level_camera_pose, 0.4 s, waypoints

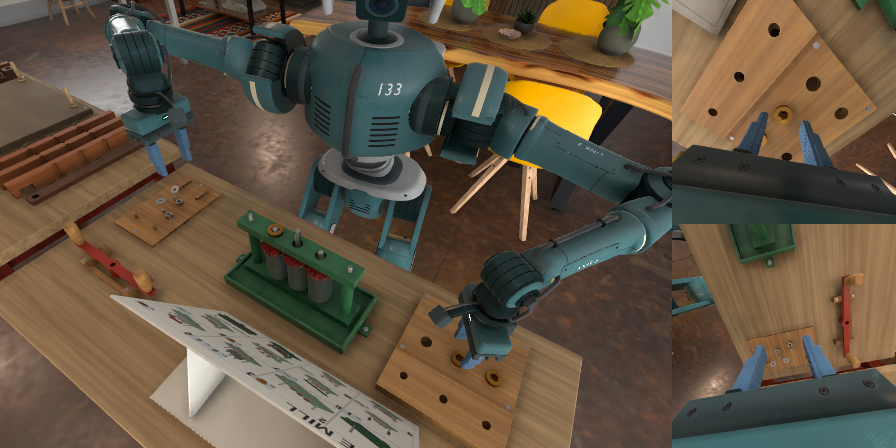R -303 449 596, 0 100 0, -53 0 -85, 51. L 258 608 294, 0 100 0, 3 0 100, 44. Base. Camera 1475, 3 72 70, 100 -5 0
R424612399500600500447500415051 L564652323500600500503500600044 B500500500

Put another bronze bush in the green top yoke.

L565660323500600500503500600044
